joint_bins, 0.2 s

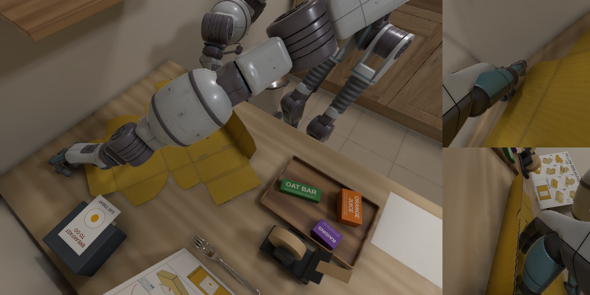R joints 35 27 -31 116 31 -63 -37, 634 -65 803, 44 -12 -89, 36 93 5, 57, tips 18 20 152, 27 97 153, 6 99 154. L joints 92 -6 -130 11 11 13 89, 1045 -53 768, 43 -4 -90, -67 65 -35, 0, tips 83 -117 98, 33 -100 130, 7 -105 138. Torso joints 488. Base. Camera 874 419 1381, -30 -46 -84, -84 55 0

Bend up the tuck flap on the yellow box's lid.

128 128 128 128 128 128 128 131 128 126 128 128 128 128 128 129 128 126 130 151 131 96 125 136 0 128 128 128 128 128 128 128 128 128 129 128 128 128
